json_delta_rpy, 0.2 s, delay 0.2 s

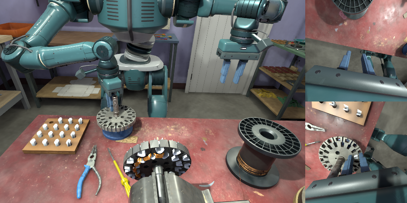R 322 -55 78, 0 0 -100, -86 -51 0, 20. L 332 340 206, -1 1 -100, 0 -100 -1, 33. Base. Camera 844 77 432, -85 3 -53, 0 100 4

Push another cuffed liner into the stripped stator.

{"right": {"position": {"x": 5.5, "y": -18.7, "z": 16.0}, "rotation": {"roll": 0.0, "pitch": 0.0, "yaw": 12.3}}}
